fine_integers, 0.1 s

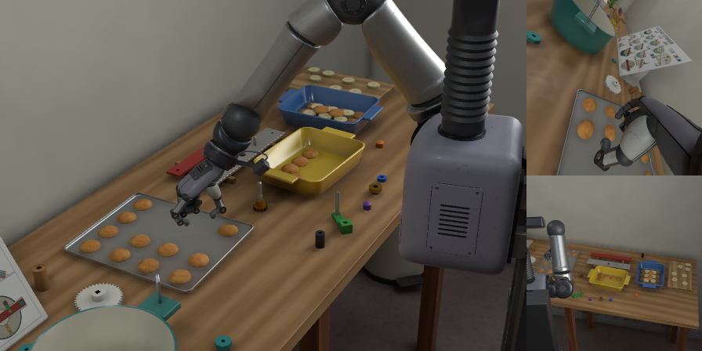R 489 -25 82, 0 0 -100, 73 69 0, 25, tips 13 13 90, 13 64 91, 6 37 62, -8 34 55. Base. Camera 17 1021 822, 27 -83 -49, -95 -30 -3
48930,-2550,8179,12424,28828,-64,2471,1344,1336,9036,1330,6448,9146,554,3685,6242,-841,3388,5512,0,0,0

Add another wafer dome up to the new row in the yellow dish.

49094,-1131,5216,12223,28937,-79,2482,1339,1268,8977,1293,6437,9146,555,3658,6174,-842,3347,5482,-2,1,0
